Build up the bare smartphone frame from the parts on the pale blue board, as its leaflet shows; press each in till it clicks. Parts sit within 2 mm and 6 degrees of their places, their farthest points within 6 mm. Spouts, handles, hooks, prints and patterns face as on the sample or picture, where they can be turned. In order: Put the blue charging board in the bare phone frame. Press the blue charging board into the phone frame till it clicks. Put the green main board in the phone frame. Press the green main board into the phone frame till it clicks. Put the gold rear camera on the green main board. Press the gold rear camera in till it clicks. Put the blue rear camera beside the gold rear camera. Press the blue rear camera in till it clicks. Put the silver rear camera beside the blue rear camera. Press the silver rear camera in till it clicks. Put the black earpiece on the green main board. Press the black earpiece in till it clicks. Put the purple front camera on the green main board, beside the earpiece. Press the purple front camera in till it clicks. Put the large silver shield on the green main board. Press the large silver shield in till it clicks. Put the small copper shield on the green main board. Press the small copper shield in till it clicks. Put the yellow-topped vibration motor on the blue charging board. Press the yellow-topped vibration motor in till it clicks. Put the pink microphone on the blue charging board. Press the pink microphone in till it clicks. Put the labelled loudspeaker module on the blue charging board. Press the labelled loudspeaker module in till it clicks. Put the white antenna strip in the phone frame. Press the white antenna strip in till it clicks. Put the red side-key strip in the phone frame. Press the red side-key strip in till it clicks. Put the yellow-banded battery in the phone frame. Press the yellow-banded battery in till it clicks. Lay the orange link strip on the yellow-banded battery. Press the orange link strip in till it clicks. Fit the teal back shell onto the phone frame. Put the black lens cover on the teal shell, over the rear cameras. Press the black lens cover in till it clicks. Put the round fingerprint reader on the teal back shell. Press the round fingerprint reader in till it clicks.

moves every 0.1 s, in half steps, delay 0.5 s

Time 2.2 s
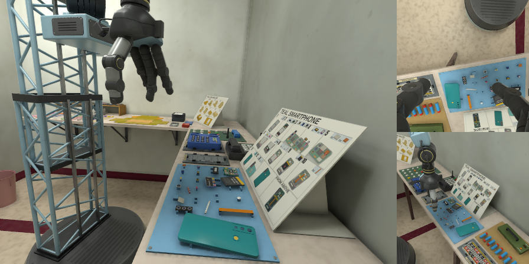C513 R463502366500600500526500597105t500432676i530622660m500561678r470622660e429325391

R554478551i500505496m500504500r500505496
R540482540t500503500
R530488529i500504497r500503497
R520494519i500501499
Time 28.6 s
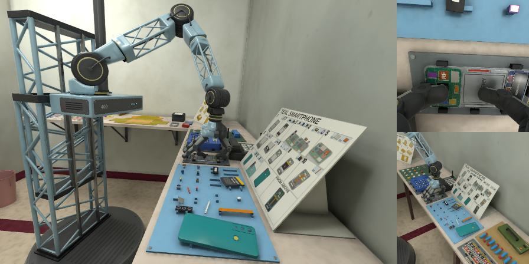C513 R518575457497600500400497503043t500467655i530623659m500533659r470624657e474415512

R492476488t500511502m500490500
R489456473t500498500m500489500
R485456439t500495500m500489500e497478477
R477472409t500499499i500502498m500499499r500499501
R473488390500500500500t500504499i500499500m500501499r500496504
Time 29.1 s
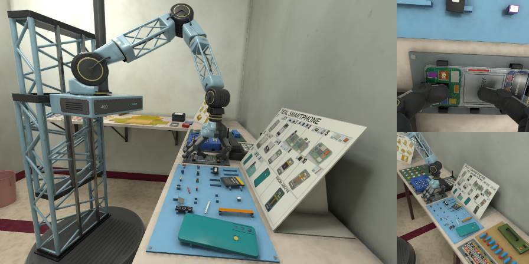C513 R518575457497600500400497503042t500467656i530622659m500533660r470624657e474415512

R470496385t500503500i500503497m500498500r500501500
R470498383500500498500t500505500
R472500385498502498500t500507500m500496501e525502422
R472500394t500506500m500497500e523506431
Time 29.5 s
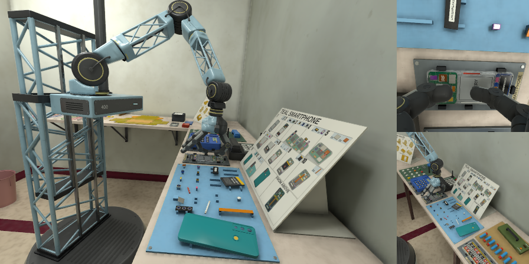C513 R517568453494600500400494503026t500472658i530622660m500521660r470624657e472412510

R475502407t500505500e518506434
R481506426t500504500e516508444
R485512446500500498500t500504500m500499500e515510458
R492514470t500499500e512510474
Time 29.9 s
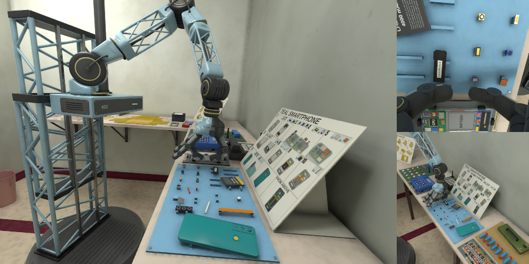C513 R509566426495600500400495503021t500473658i530620661m500518660r470624657e477409493

R497512487t500500499i500502498m500497499r500499500
R499506496498500500500t500501500i500504496m500499500r500501499
Rt500501500i500504497
Rt500502499i500502498m500499499r500502498
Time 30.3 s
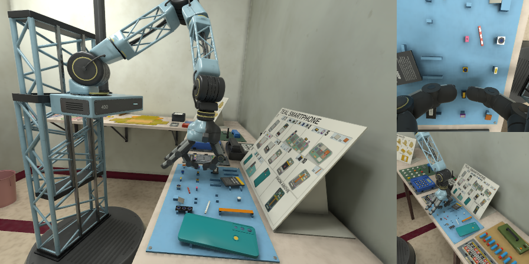C513 R504566405495600500400495504012t500479658i530621660m500515660r470623658e481411478

Rt500503500i500504496m500501501r500504496
R500502500r500504496
R498510500m500501501
R498518502r500503497
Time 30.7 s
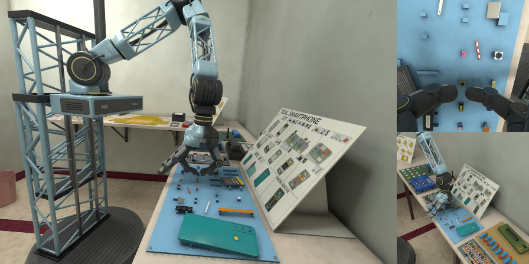C513 R503569401496600500400496504010t500480658i530620661m500513659r470620661e483412474

R498520502r500503497
R500518500
R500514500r500503497
R500508500
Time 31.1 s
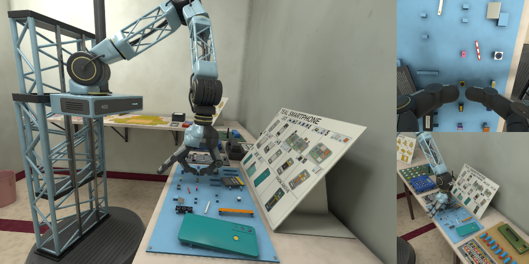C513 R503569401496600500400496504008t500482658i530623658m500513660r470620661e483412474

Rr500503497
Rr500503497
Rr500503497
hold
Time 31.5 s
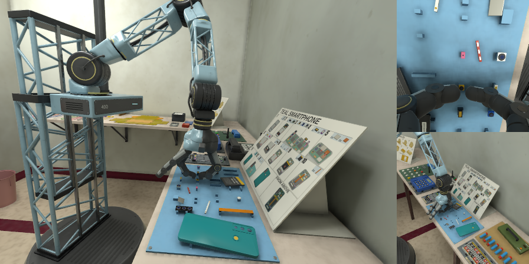C513 R502573401496600500400496503007t500484658i530625657m500514660r470619662e485415473

Rt500502500m500498500r500508493
Rt500505500m500495500r500509492
Rm500495500
Rt500499500m500495500
R498502500t500501499i500498502m500498499r500504496
